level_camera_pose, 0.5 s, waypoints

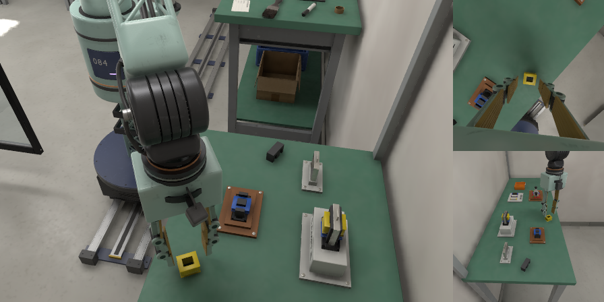R -69 604 354, 0 100 1, -95 1 -32, 62. Camera 676, 1 70 71, 100 -1 0
R483651339500600501405501468062

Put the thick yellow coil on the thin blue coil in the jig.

R482661338500600500405500468062
